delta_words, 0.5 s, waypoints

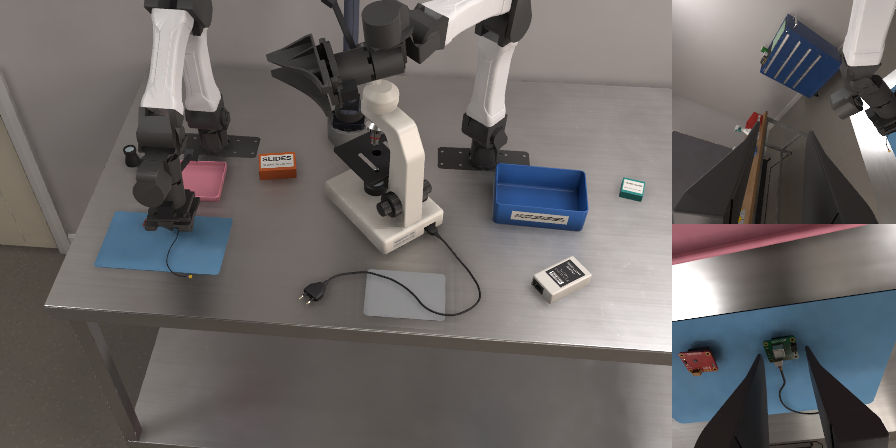R -334 1159 1061, -1 98 -19, 100 0 -4, 37. L -111 750 1034, -97 15 -21, 7 94 35, 42. Camera 1176, -1 74 67, 100 2 0

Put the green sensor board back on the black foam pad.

R up 3 away 3 tipaway 0 open 5 L right 0 tipaway 0
